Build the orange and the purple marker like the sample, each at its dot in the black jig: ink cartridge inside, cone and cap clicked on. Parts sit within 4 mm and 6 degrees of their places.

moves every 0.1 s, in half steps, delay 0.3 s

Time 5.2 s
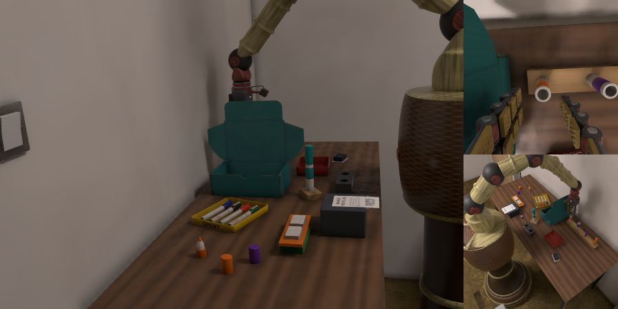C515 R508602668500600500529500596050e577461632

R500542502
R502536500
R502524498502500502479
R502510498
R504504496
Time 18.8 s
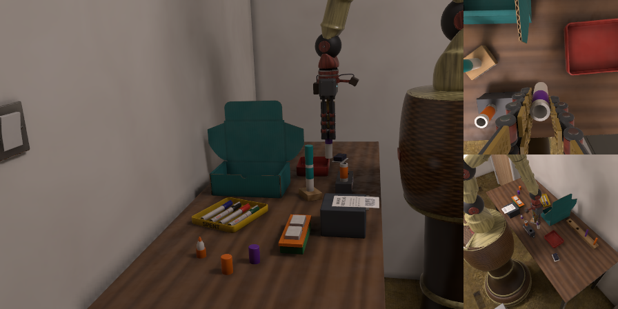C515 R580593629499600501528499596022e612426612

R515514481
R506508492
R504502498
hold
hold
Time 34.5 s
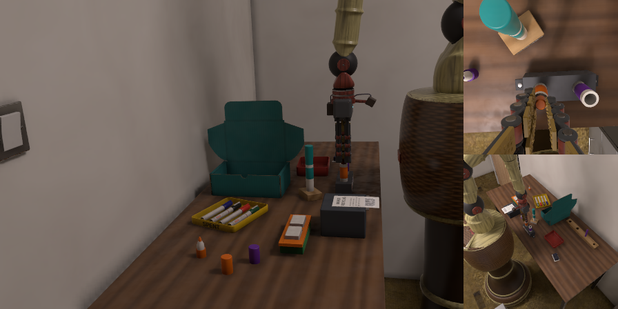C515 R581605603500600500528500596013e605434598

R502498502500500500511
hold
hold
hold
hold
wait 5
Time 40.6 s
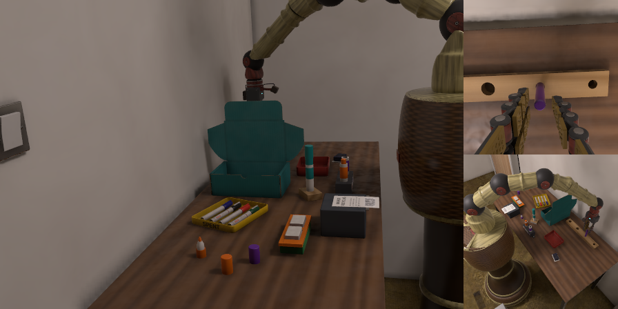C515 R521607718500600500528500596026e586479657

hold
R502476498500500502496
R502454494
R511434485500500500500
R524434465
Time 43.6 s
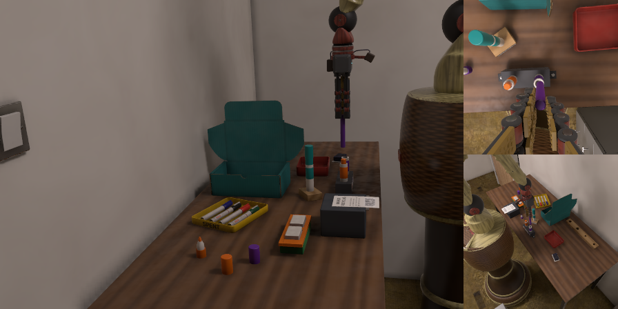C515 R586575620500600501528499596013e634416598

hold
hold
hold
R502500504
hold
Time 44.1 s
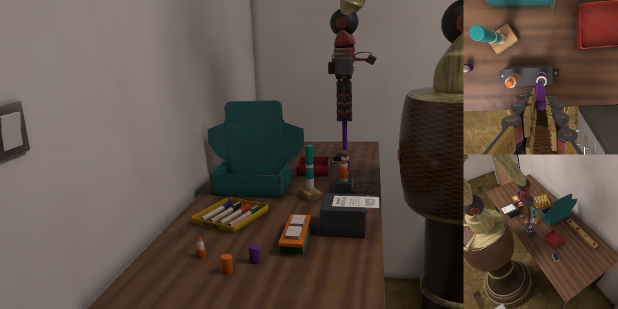C515 R586576619500600500528500596013e633416598

hold
hold
hold
R504514500
R504530502
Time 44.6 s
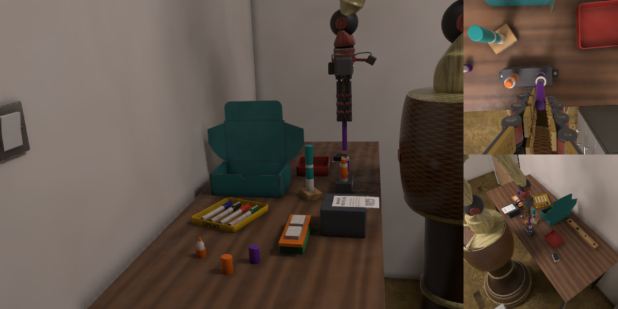C515 R586577620500600500528500596013e633416599

R504532502
R502526502
R502532500
R504540500
R502550500
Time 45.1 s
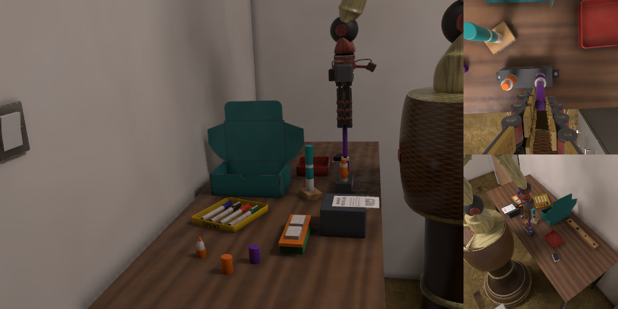C515 R586582620500600500528500596013e629419601

R500556502
R502558500
R502556500
R504546500
R502532500
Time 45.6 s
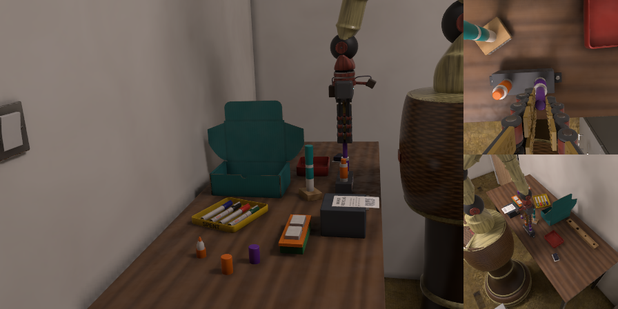C515 R586597620500600500528500596013e616429607

R504516500
hold
hold
R502498500
hold
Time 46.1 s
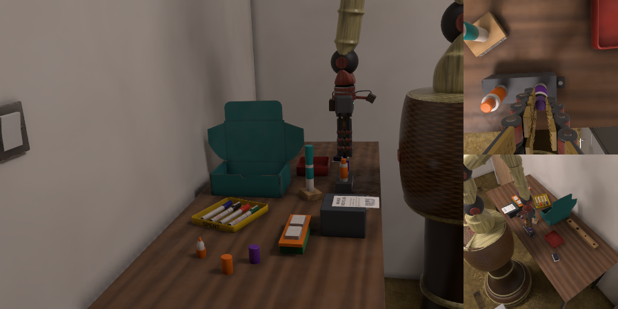C515 R586605620500600500528500596013e610435609

hold
hold
hold
hold
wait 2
R502498500500500500511
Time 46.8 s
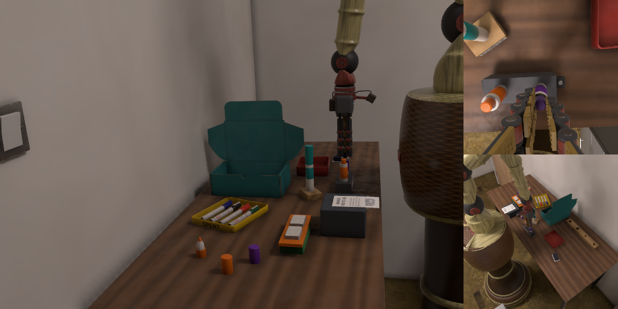C515 R586605620500600500528500596013e610435609

hold
hold
hold
hold
hold
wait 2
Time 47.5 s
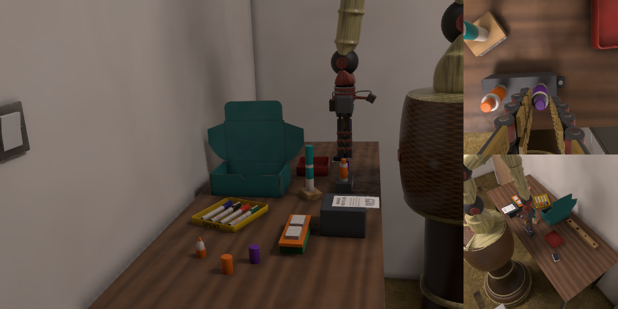C515 R586605620500600500528500596024e610435609

R502476500500500500526
R500456496500502500500
R492450475500510500500
R485460453500520500500
R476476436500530500500
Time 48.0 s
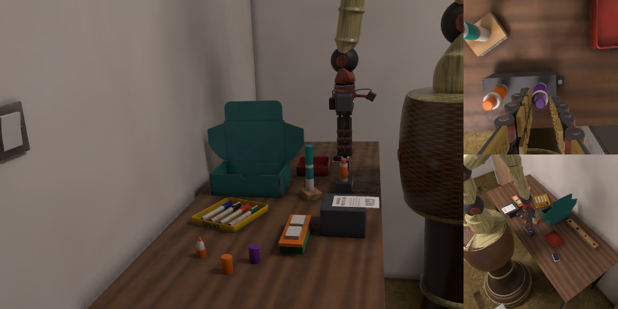C515 R586602620500600500528500596024e611434609

R470490428498536500500
R469502426498540500500
R471508426498540500500
R473512426498540502500
R473514426498540502500
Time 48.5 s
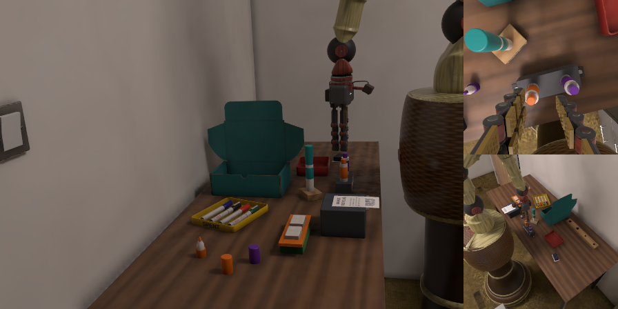C515 R579596603500600501553499585049e613428596

R473516426498540502500
R472520428496538500500
R472528432496538500500
R474536436498538502500
R479546447498536502500
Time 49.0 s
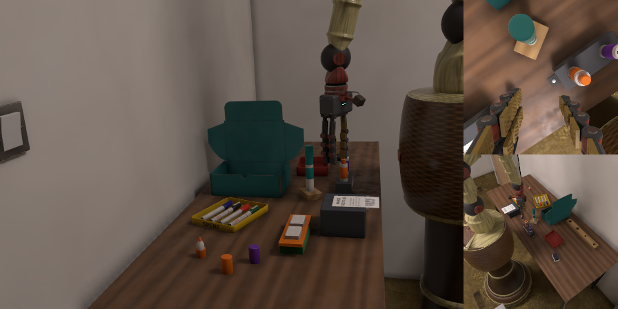C515 R571600584500600501580499560050e605432584

R485552459498528502500
R494546476498516502500
R499532490
R502516500
hold
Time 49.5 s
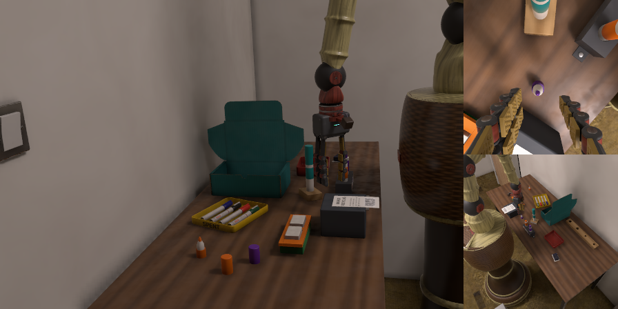C515 R566612571500600501593499536050e595443576

hold
hold
R500514504500500500485
R498534506
R500550506
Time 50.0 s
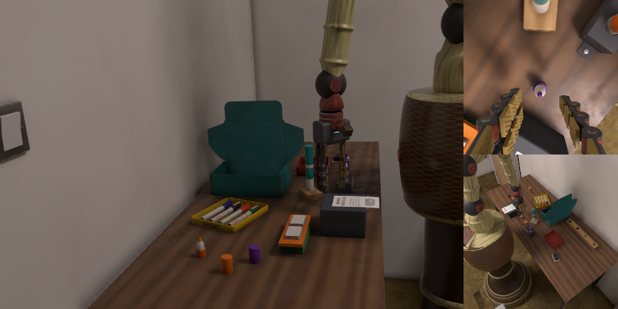C515 R566615571500600500593500536050e594445575

R502552504
R504546502
R502534500500500502472
R502518500
hold
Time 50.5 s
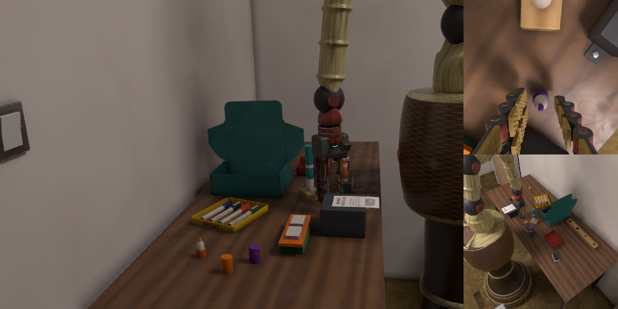C515 R565627572501600500593499536035e586455575

R504498502
hold
hold
hold
R500478500
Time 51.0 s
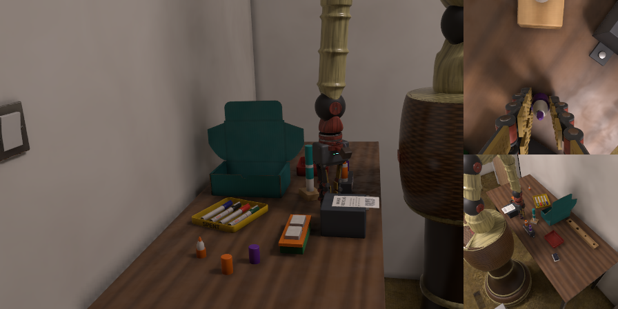C515 R565630572500600500593500536022e585458575

R502456502500498500500
R504434506500492500500
R509424511500486498500
R509418517500476500500
R512420525500468498500
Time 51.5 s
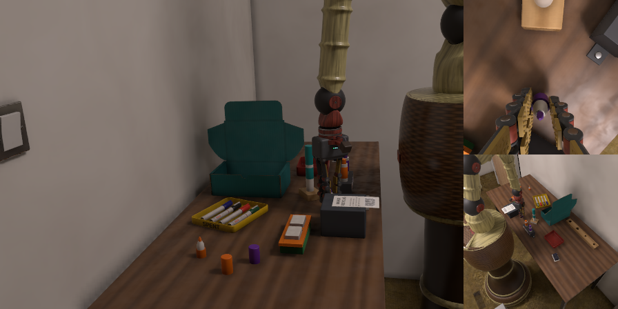C515 R565624572500600500593500537022e587454575

R516426537500464498500
R519432545500464498500
R525442556500464500500
R530450564502464500500
R534464572502464500500
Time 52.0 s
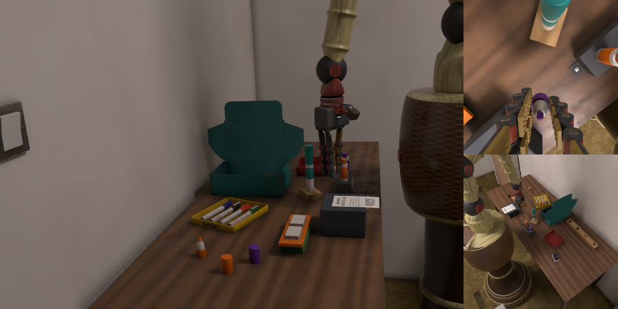C515 R568604578500600500580500560021e600437580

R533474574502464498500
R533482576502464498500
R533486578502464498500
R535490580502466500500
R537494578502466500500
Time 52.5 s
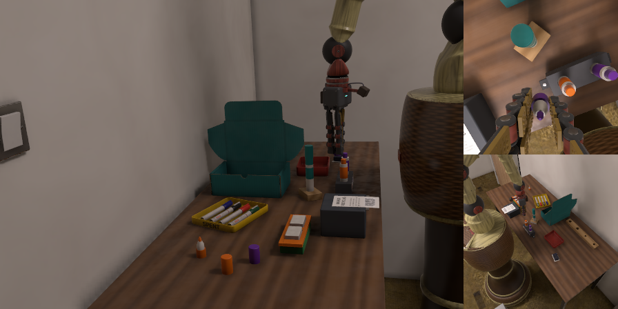C515 R577594597500600499554501584021e613427593

R536500572502472500500
R530504564502482498500
R521510545502490498500
R512514525
R505510510
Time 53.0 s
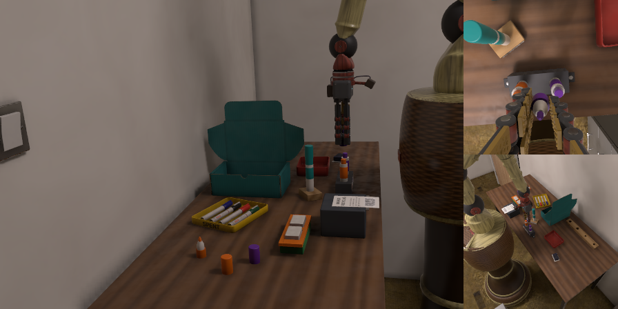C515 R585593616500600499530501595021e618426604

hold
hold
hold
R504514502
R504528502
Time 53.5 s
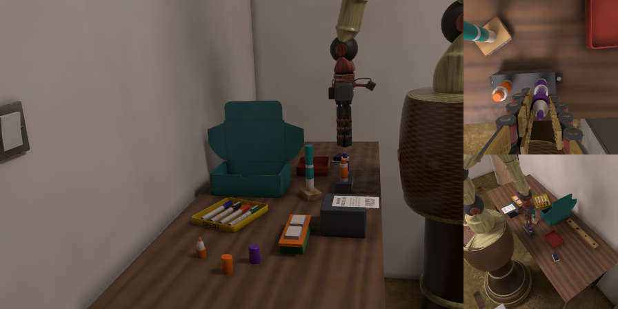C515 R586595619500600500528500596021e617427606

R504532502
R502526502
R504524500
R504524500
R502524500
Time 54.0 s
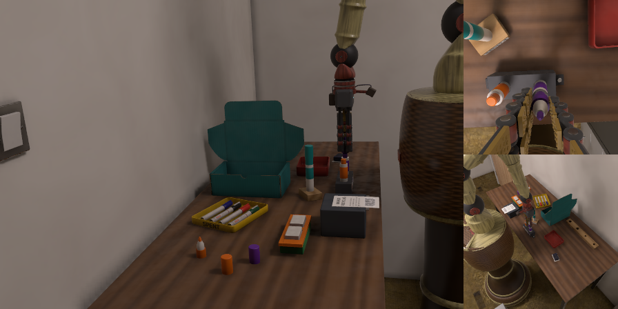C515 R586602620500600500528500596021e612432609

R504526498
R504526500
R504522500
R504508500
R504494498500500500500
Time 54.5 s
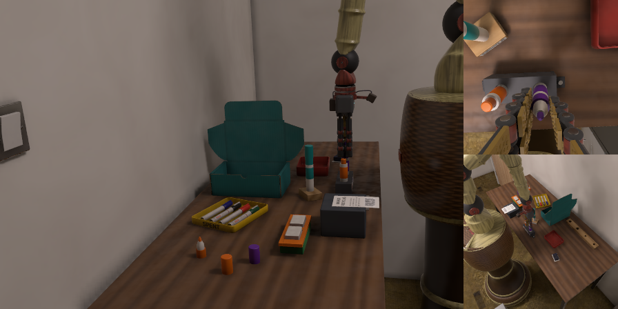C515 R586605620500600500528500596022e609435610

R504488498
R504482500
hold
hold
hold
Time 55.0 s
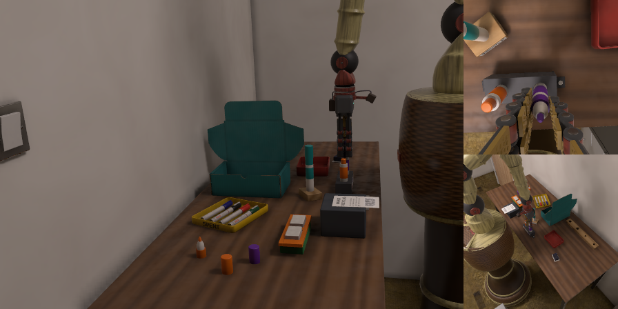C515 R586604620500600500528500596021e611434609

R502504500
R504510500500500500512
R504508500
hold
hold
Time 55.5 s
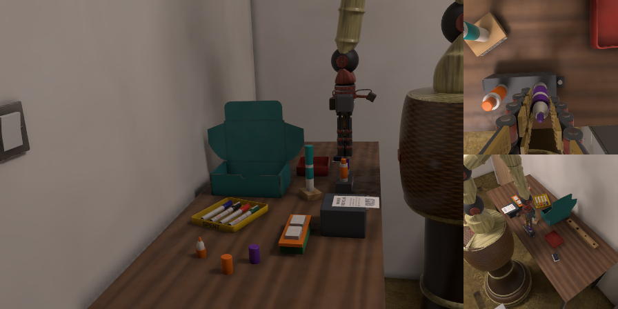C515 R586605620500600500528500596021e610434609

hold
R502498500
hold
hold
hold
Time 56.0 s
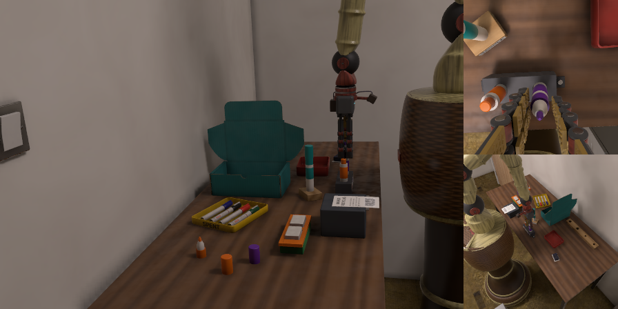C515 R587605620500600500528500596034e610435609

hold
R502476500500500500517
R502452500
R502434500
R500432496
R489444483
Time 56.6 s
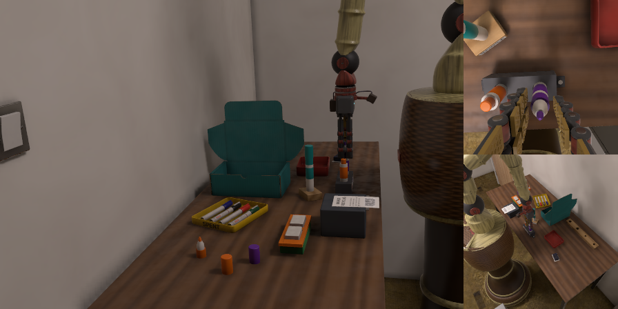C515 R587604620500600500528500596034e611434609

R476464464
R458484441
R445498422
R441506412
R439510410
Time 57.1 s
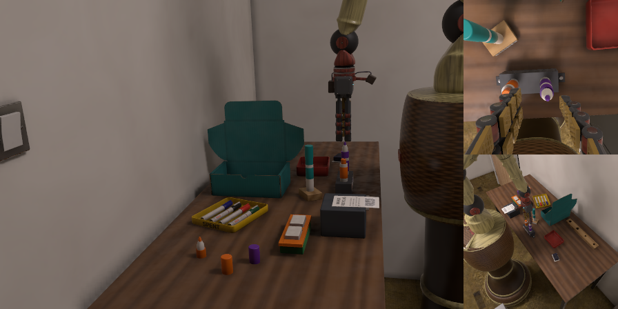C515 R584590616500600501528499596051e621424602

R440512408
R438512408
R437514410
R435514412496500502500
R433514414
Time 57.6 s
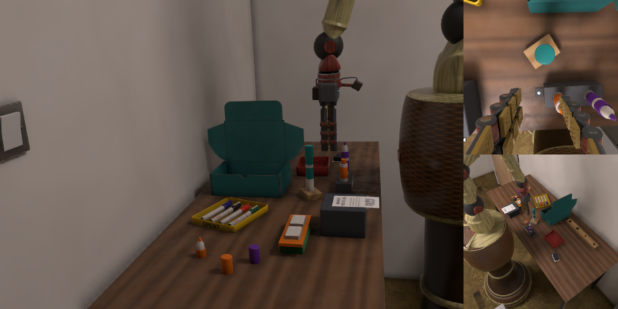C515 R568592594500600502528498596051e611427590

R429514415
R427514419
R427514421
R425514423
R421514425
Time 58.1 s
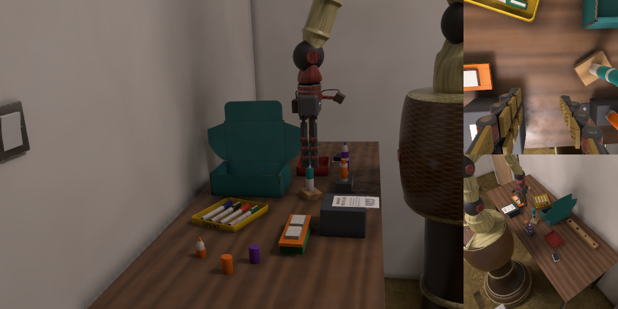C515 R548596568500600501528499596051e597436574

R418514429
R416512431
R414512435
R414512437
R412514438
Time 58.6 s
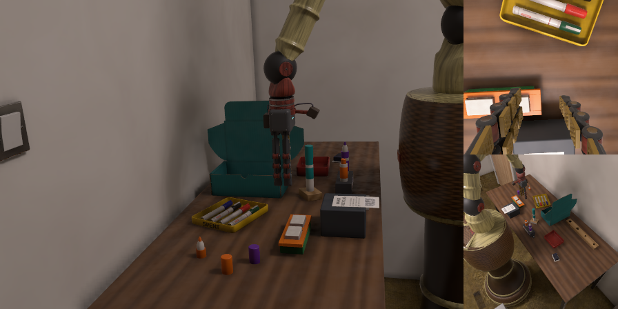C515 R529601550500600501528499596051e587445565

R410514440498500502500
R409512442
R409512444
R411514444
R415518445
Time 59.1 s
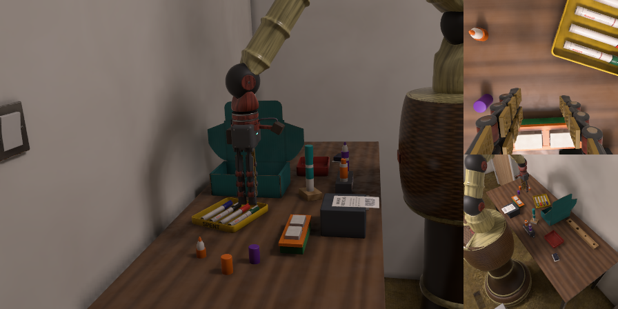C515 R504605532501600501528499596051e575461556

R427522451
R440524462
R461520478
R483516489
R496508498
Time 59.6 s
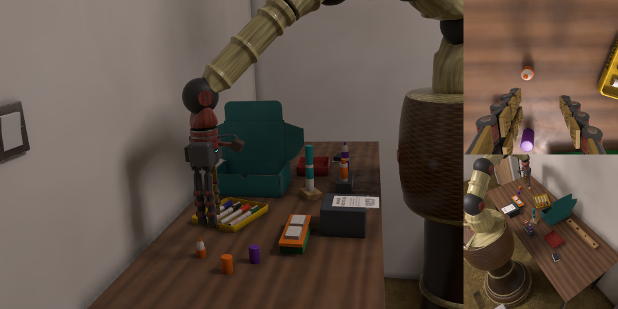C515 R479611516501600501528499596051e563488548

hold
hold
hold
hold
R500514508500500500485
